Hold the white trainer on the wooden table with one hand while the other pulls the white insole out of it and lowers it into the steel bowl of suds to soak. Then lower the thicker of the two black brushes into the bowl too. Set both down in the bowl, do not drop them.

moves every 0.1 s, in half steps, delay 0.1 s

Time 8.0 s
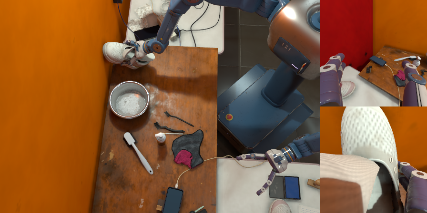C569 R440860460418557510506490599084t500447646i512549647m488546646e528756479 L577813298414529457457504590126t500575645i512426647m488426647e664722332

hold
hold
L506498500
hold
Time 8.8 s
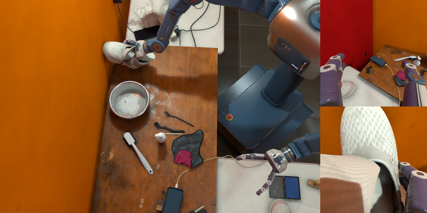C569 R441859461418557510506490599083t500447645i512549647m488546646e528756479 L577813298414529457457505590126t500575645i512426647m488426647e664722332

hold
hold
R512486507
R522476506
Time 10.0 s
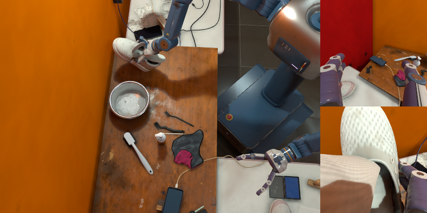C569 R457856459429569516531509595083t500447645i512549647m488546646e531746485 L577813298414529457457505590126t500575645i512426647m488426647e664722332

R542508501478530488500
R544508500479530487500
R542508499481530488500
R544506497482530490500
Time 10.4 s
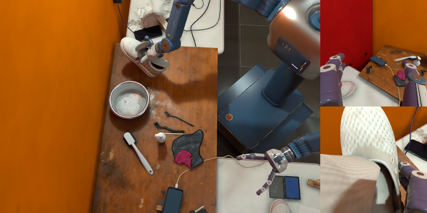C569 R466859457439577519552521583083t500447645i512549647m488546646e532744483 L577813298414529457457505590126t500575645i512426647m488426647e664722332

R547506497482532490500
R545506499483532488500
R547506497485532490500
R547504497485534490500
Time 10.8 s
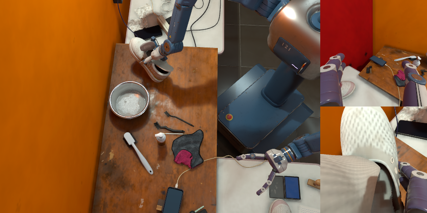C569 R475861455451584521572526564083t500447645i512549647m488546646e532741479 L577813298414529457457505590126t500575645i512426647m488426647e664722332

R548504496485534490500
R548504496486534491500
R548502496488534493500
R548500493489534491500
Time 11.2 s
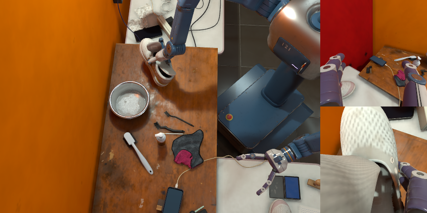C569 R485863452462590523588527540083t500447645i512549647m488546646e533739475 L577813298414529457457505590126t500575645i512426647m488426647e664722332

R548500493489536491500
R545500493488536493500
R545500493489536494500
R547500492490536493500
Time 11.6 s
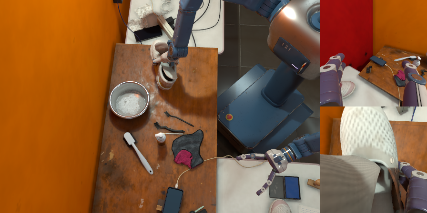C569 R494864448473593523596525512083t500447645i512549647m488546646e535737470 L577813298414529457457505590126t500575645i512426647m488426647e664722332

R546500490492538494500
R546498490492538494500
R543498490493536496500
R541498489493536496500
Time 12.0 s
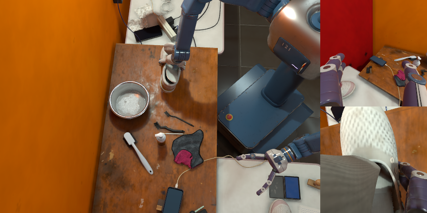C569 R503864444484596523596521483083t500447645i512549647m488546646e536735464 L577813298414529457457505590126t500575645i512426647m488426647e664722332

R540498490493538496500
R540496490493538498500
R539496488496536498500
R537496487496538498500
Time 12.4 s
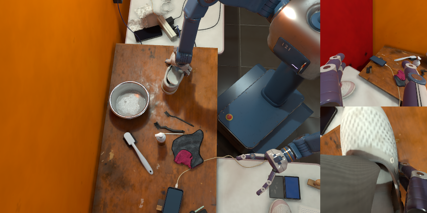C569 R511865440492597522588517455083t500447645i512549647m488546646e539733458 L577813298414529457457505590126t500575645i512426647m488426647e664722332

R534496487496538498500
R532496487496536498500
R533498485494538500500
R532498484496538501500
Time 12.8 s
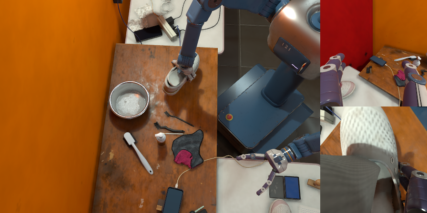C569 R518865435499598520571515432083t500447645i512549647m488546646e541732453 L577813298414529457457505590126t500575645i512426647m488426647e664722332

R529498484497538500500
R529496484497538500500 Lt500496500i500504500m500504500
R527498482497538503500 L503504509500508500500t500492503i500506502m500506502
R526498481497538503500 L501512518499516499500t500497500i500503500m500503500
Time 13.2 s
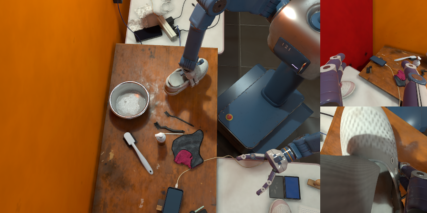C569 R524865429504598518549514414083t500447645i512549647m488546646e544731446 L577814299413529459459505591125t500572646i512429647m488429647e664722331

R523498481499538501500 L498524530499524496500t500491503i500507502m500507502
R522498479497538503500 L495530538500532494500t500501499i500498499m500498499
R520500481497538503500 L490534542500538494500t500493502i500506502m500506502
R520500481497538503500 L492534544499538496500t500504498i500498499m500498499
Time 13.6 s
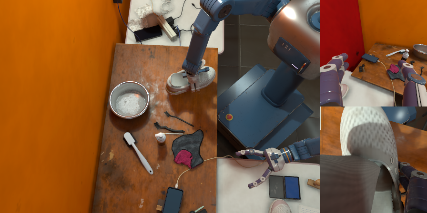C569 R528865424507599515522513403083t500447645i512549647m488546646e548731440 L574820307408532479480506598118t500567647i512432648m488432648e665727327

R518500478497538503500 L490536545500538494500i500498499m500498499
R518500478497538503500 L490534545500538494500
R516500479497538503500 L489534544500538494500
R515500478497538503500 L489534544499538496500
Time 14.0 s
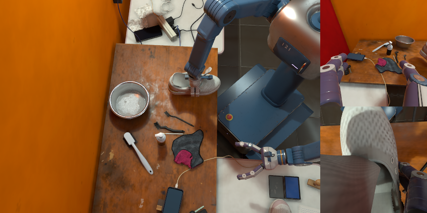C569 R532866418508599511492511401083t500447645i512549647m488546646e551731435 L571828317407536506509506599123t500570646i512430647m488430647e659732326

R513500476497538503500 L489534546499538496500
R513500476497538503500 L489534546500538494500
R513500476497538503500 L487534545500538494500
R512502475497536503500 L487534545500536494500
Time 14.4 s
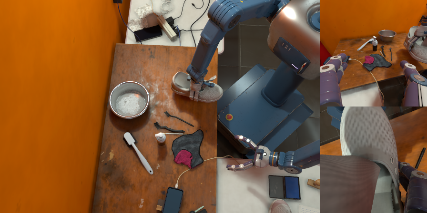C569 R535867412509599507463509407083t500447645i512549647m488546646e555732430 L567837328414539532538506592123t500571646i512430647m488430647e647737327

R512502475496536504500 L487534545499536496500
R512502475496538504500 L486534543499536496500
R512502475497538503500 L486534543500536494500
R511502473497536503500 L486534546500536494500
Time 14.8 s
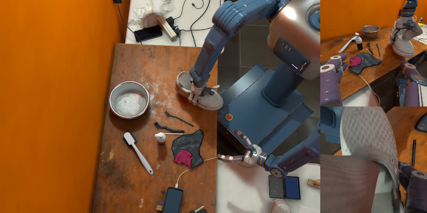C569 R536868406507600503438506422083t500447645i512549647m488546646e558733425 L564845338428543554562504579123t500571646i512430647m488430647e635745331

R511502473496538504500 L484534548499538496500
R511502473496538504500 L484534548499538496500
R514502474494536503500 L486532546499536496500
R514506474496536501500 L487530545499534496500
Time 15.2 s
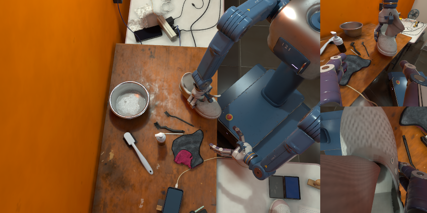C569 R537869400504600499418502442083t500447645i512549647m488546646e562734420 L560853348448546572582502557123t500571646i512430647m488430647e624755336

R512520481496528501500 L490524536500526497500
R510532488496518501500 L492516527500518497500
R510532496497508500500 L497506514500510500500
R510526499
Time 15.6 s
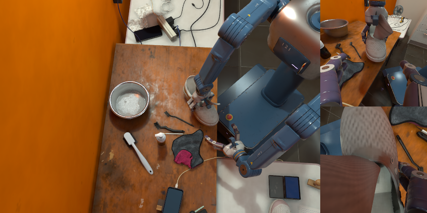C569 R538876396503600497410501456083t500447645i512549647m488546646e562740417 L558857354461547579590500544123t500571646i512430647m488430647e619762340

R510512502t500525500
hold
hold
hold
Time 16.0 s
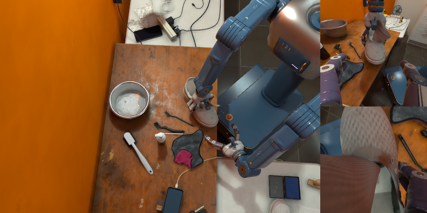C569 R538878396503600497410501456083t500447645i512549647m488546646e561742417 L558857354461547579590500544123t500571646i512430647m488430647e620762340

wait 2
R510496499 L504496504
R509498497 L505496506
R510498499
L504496504
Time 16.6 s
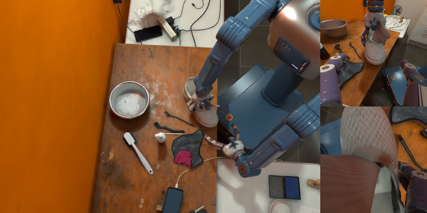C569 R538878396503600497410501456083t500447645i512549647m488546646e561742416 L559857354461547579590500544123t500571646i512430647m488430647e620761340

hold
hold
R508502500
R506510500
R506514500
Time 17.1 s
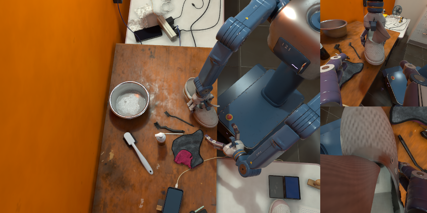C569 R538879396503600497410501456083t500447645i512549647m488546646e561743416 L559857354461547579590500544123t500571646i512430647m488430647e620761340

R506512500t500518500i500483499m500483498
R507506502t500506501i500494500m500494500
Rt500499500i500501500m500501500
Rt500497500i500503500m500503500
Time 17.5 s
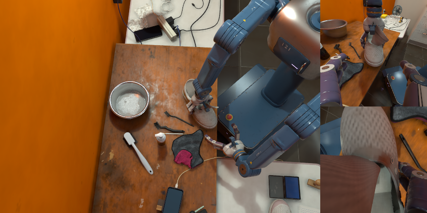C569 R537882396503600497410501456085t500446645i512550647m488547647e560745416 L559857354461547579590500544123t500571646i512430647m488430647e620761340

Rt500495500i500504500m500504500
Rt500487500i500513500m500517500
Rt500486499i500514499m500517499
Rt500494500i500508500m500512500
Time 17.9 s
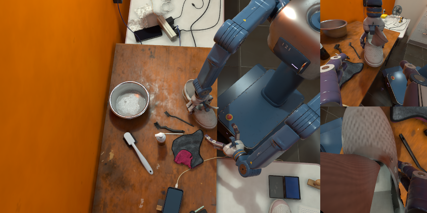C569 R537881396502600497410501456104t500437646i512559647m488557647e560745416 L559857354461547579590500544123t500571646i512430647m488430647e620761340

Rt500501500m500503500
Rm500499500
Ri500499500
Rt500501500
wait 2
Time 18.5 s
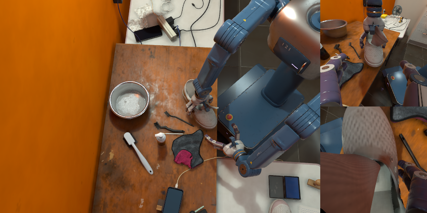C569 R537881396502600497410501456110t500436645i512563647m488563647e560745416 L559857354461547579590500544123t500571646i512430647m488430647e620761340

R510486502t500499500i500501500m500501500
R508472503 L501498504
R508450503 L500502511
R507432504t500506500i500494500m500494500 L495510521
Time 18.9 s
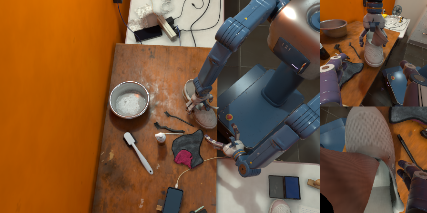C569 R537876396502600497410501456112t500435645i512564647m488564647e562740417 L558857354461547579590500544123t500571646i512430647m488430647e619762340

R504412504t500513500i500488500m500488500 L489520535
R503404509497498500500i500488500m500488500 L482530548
R497420517492488500500t500509500i500488500m500488500 L473538561500498500500
R492444524487476501500i500488500m500488500 L470542570
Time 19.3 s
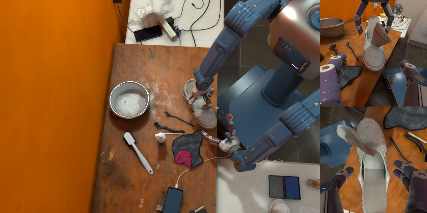C569 R536857398502600494412499452087t500447645i512552647m488552646e566725425 L554864364461547580590500544123t500571646i512430647m488430647e614767346

R488462531484470501500t500504500i500488500m500488500 L470542570
R485470533482468501500t500505500i500488500m500488500 L471540568
R486476532482468501500t500508500i500488500m500488500 L475532561
R486474532483468502500t500509500i500488500m500488500 L478528559
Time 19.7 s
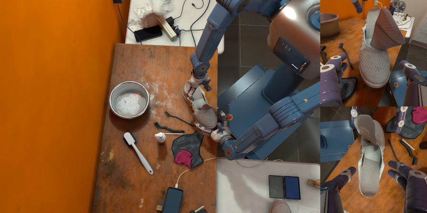C569 R532850404504598481426490434068t500452645i512538647m488538647e557718444 L547874377461547579590499544123t500571646i512430647m488430647e609775354

R485474536484470504500t500509500i500488500m500488500 L481522553
R482474542483468502500t500510500i500488500m500488500 L484520548t500498500i500501500m500501500
R483478543484468501500t500512500i500488500m500488500 L486516541t500493501i500505501m500505501
R484482545487468501500t500512500i500495500m500495500 L489512535t500498500i500503500m500503500
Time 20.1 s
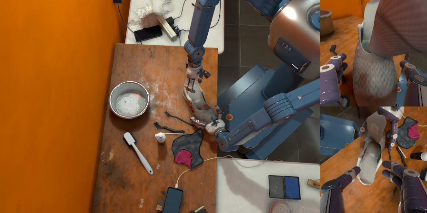C569 R529845410509594468444479420043t500464646i512524647m488524647e547720470 L542879387461547579590500544120t500569646i512431647m488431647e607781360

R486486541486468502500t500512500i500495500m500495500 L493510528t500492502i500506502m500506502
R490490539486468502500t500512500 L496506523t500498499i500503499m500503499
R493496539484468501500t500507498i500492498m500492498 L501500516i500503499m500503499
R493500537483468502500t500504500i500499500m500499500 Lt500500499
